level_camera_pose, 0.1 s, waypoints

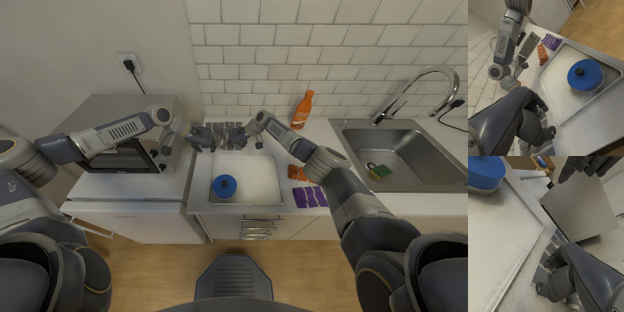R 18 615 552, 0 97 24, -100 0 1, 20, tips 15 22 124, 15 70 125, 7 43 74, -10 40 66, -22 39 60. L -117 502 425, 0 97 24, -100 -1 1, 19, tips 15 -23 124, 15 -71 125, 7 -43 75, -10 -40 66, -21 -39 60. Base. Head 0 52. Camera 1540, 0 78 62, 100 0 0
R505654388500597524400500501020t500500500i500500500m500500500r500500500l500500500 L471625356500597524400499501019t500500500i500500500m500500500r500500500l500500500 B500500500 E500500

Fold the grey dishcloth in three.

R505654388501597524400501501018t501503500i500499500r501500500 L471626357500597523400500501019t500501500m500500499r499500500 B500501500 E501499
